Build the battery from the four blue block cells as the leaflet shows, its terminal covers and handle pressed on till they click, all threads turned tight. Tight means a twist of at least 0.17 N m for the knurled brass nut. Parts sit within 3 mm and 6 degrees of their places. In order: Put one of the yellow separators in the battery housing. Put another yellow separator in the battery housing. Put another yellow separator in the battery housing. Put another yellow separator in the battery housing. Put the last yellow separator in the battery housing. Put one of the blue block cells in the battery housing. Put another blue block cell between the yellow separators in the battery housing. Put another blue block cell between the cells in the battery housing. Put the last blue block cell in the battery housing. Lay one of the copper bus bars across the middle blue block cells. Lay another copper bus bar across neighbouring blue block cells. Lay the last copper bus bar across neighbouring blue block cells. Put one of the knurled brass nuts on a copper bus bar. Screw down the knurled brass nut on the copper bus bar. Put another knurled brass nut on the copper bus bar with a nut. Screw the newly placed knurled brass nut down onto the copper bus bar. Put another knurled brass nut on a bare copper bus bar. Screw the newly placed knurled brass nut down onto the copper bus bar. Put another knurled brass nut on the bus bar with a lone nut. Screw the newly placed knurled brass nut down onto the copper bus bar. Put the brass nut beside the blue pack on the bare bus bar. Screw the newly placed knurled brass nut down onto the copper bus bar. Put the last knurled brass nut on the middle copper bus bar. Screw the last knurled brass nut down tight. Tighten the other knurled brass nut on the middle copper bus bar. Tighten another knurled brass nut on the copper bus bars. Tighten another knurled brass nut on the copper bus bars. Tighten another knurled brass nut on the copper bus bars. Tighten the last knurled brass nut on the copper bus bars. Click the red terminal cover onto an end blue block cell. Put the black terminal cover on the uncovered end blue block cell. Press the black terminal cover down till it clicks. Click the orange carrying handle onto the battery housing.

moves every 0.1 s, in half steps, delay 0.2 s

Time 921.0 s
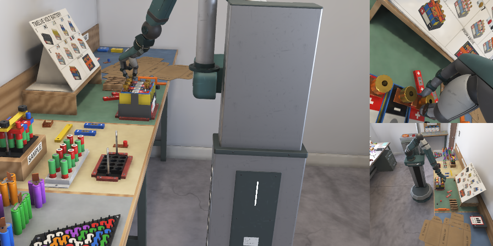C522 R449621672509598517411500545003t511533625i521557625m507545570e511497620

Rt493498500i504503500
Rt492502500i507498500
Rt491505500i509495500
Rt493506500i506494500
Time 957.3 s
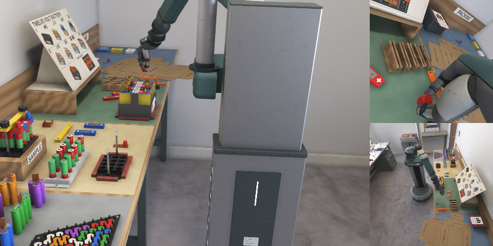C522 R459621717499600501443499582006t515531624i516560625m507544563e518512639

R493460376499486499500
R495482367499484499500
R502496363499484499500
R508500362499484499500
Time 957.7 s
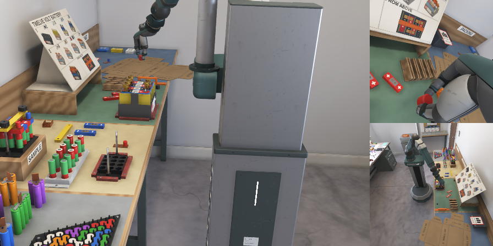C522 R458605696500600501436499577006t515531624i516560625m507544563e521494625

R515508364499484499500
R521516363499482499500
R524532375499484499500
R524546392499486499500
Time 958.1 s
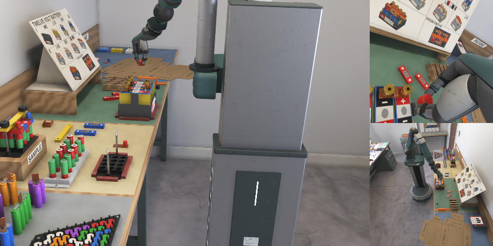C522 R460605668500600501428499569006t515531624i516560625m507544563e524484613

R523548417497490500500
R518540440497492500500
R510524463
hold
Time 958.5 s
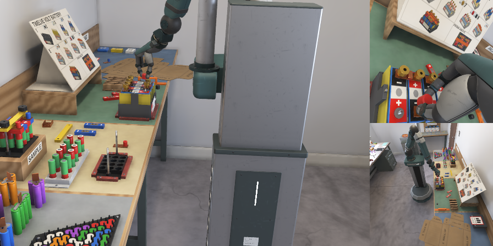C522 R466613646500600500421500561006t515531624i516560625m507544563e522482607

hold
hold
R497512503
R495522506500500497500t503520493m500501499
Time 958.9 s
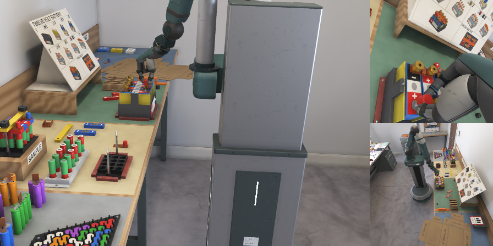C522 R467616642500600500420500560006t515531624i516560625m507544563e521483607

R497524506
R499520504
R500518500500500500500
R500514500
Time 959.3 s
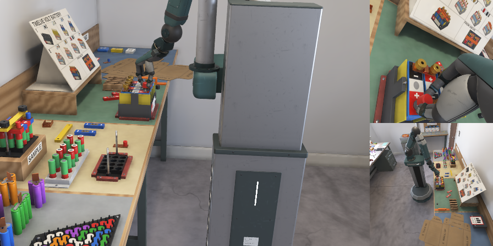C522 R467620643501600499420501560006t516531624i516560625m507545562e518485609

hold
hold
hold
R501504499t503525491i504477491m500500501
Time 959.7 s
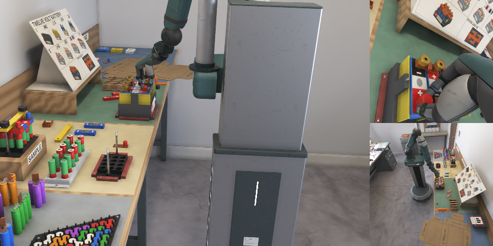C522 R467623643501600499420501560006t516531624i516560625m507545562e516487610

R500508500t506540479i508463478m500499502
R500510500t508550468i511453466m500500501
R500512500t508549467i512453465
R500514500t508549467
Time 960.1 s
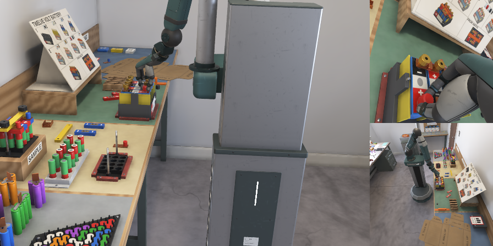C522 R467623643501600499420501560004t516533624i516559625m507545564e516487611

R499516499t508547468i512452464m500500499
R497516500t507546470i512450464
hold
hold
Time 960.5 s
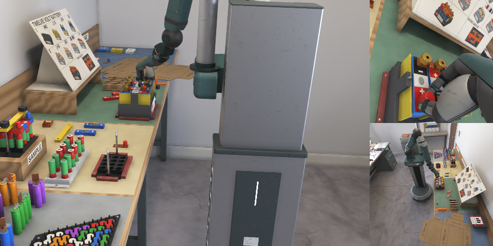C522 R467624642501600500420501560002t516536622i515562625m507545563e515488611

R497520503
R497524503
hold
hold
hold
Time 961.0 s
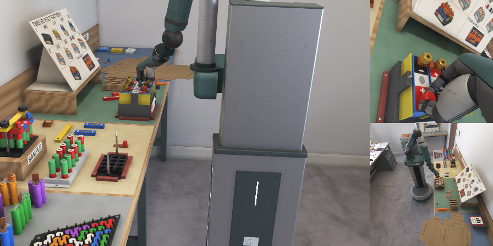C522 R467624642500600500420500560002t516536622i515562625m507545563e515489611

R496514502
R496508502
R494502503
R497498503
R497498503
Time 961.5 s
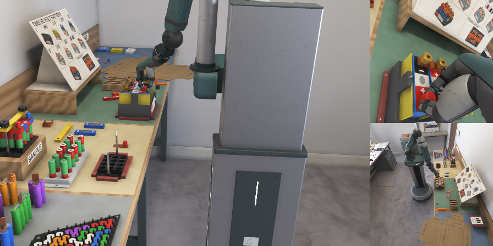C522 R467624642501600500420501560002t515536622i515562625m507545563e515488611

hold
hold
R500500500
hold
hold
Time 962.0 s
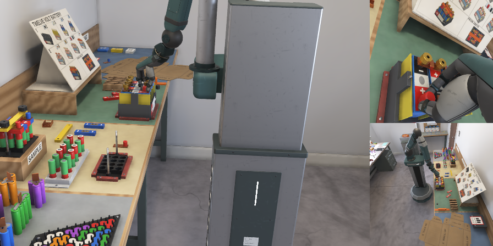C522 R467624642501600499420501560002t516536622i515562625m507545563e516488611

hold
R500500500500500500500
hold
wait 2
Rt504533482i508460478
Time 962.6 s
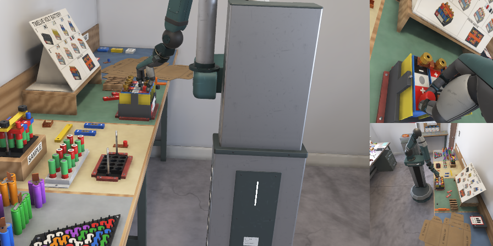C522 R467624642500600500420500560002t516537622i515563625m507545563e516488611

Rt501511496i502487496
Rt500499500i500501500
Rt500498500i500504500
Rt500495500i500506500m500500501
Rt500488500i500510500m500499505
Rt500487501i500507500m500498507
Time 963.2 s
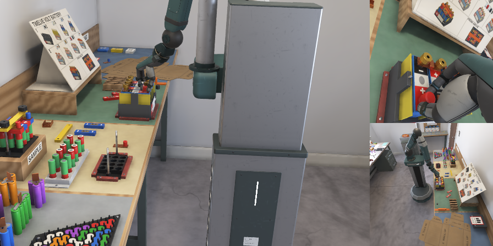C522 R467624642501600500420501560007t516533623i515566625m507545563e516488611

Rt500493501i500502500m500498508
Ri500498500m499500506
Rm499501504
hold
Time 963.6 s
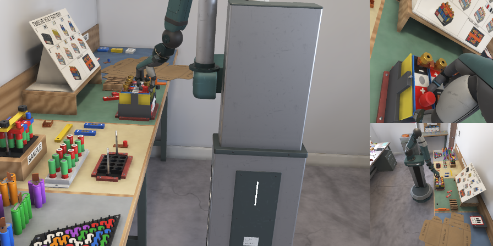C522 R467624642501600500420501560021t516522624i515573625m507543571e516488611

hold
R499478501m500500501
R496456504
R493438513500502500500
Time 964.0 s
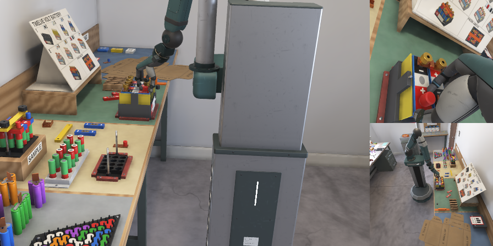C522 R467624642501600499420501560020t516522624i515571625m506544573e516488611

R492436526500504500500
R488454557500508500500
R485476587500514500500
R484492611500516500500
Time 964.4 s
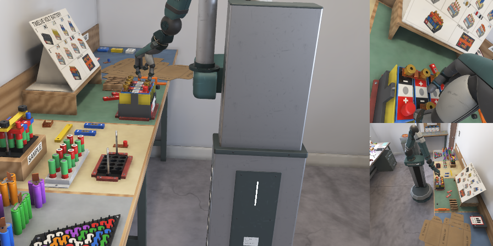C522 R466611646501600500421501561020t516522624i515571625m506543574e523482606

R489498624500518500500
R497500626501518501500
R505500627501518501500
R509502628501518501500
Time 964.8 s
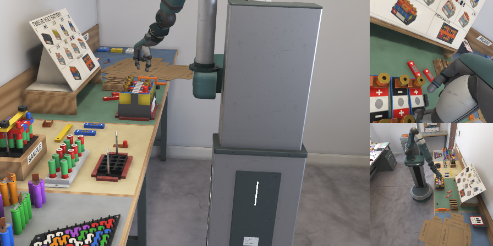C522 R462610666501600499428501569020t516522624i515571625m506543574e523485614

R516504627501518501500
R521518624501518501500
R527534618501516501500
R526560607503514500500
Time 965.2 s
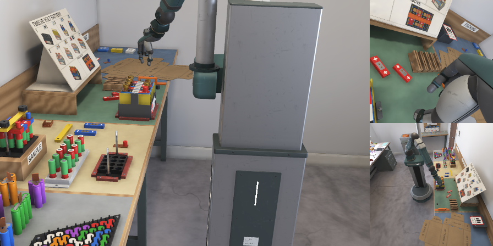C522 R464610695500600499439501579020t516522624i515571625m506543574e522493625

R527580591503512500500
R525586573501510501500
R522580556501508501500
R517564540
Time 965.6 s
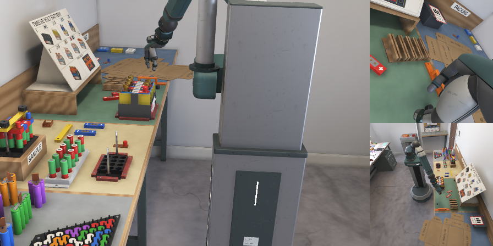C522 R468621714500600499446501584020t516522624i515571625m506543574e521508638

R514546529503504500500
R509524517
R503508506
hold
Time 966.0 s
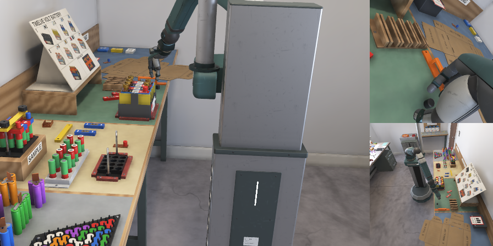C522 R471635724500600500450501587020t516522624i515571625m506543574e521521646

R500500500500500500500
hold
hold
B501500500
B510500499
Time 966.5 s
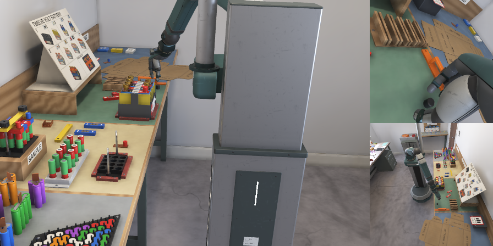C522 R472636724500600500450500587020t516522624i515571625m506543574e521522646

B523500497
B533500495
B531500495
B518500497
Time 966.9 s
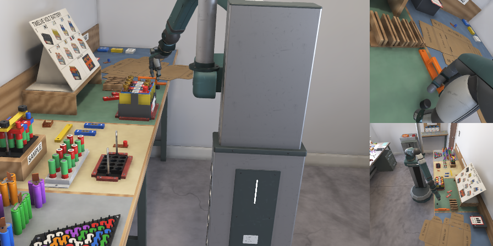C522 R472635728500600500451500587020t516522624i515571625m506543574e521522651

hold
hold
hold
hold
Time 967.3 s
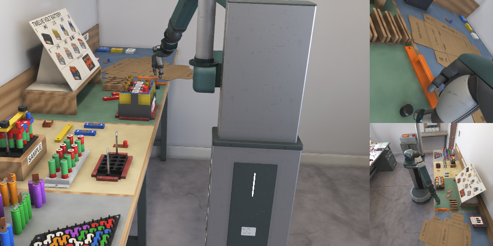C522 R474636739500600500452500587020t516522624i515571625m506543574e523522660

hold
hold
hold
hold
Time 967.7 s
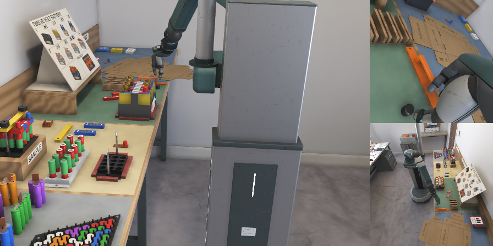C522 R474636738500600500451500587020t516522624i515571625m506543574e523522659

hold
hold
R501512499
R503526497
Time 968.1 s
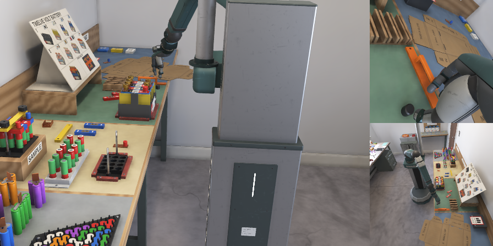C522 R474636738500600500451500587020t516522624i515571625m506543574e523522659

R501536496
R501536496
R503522497
R501510499
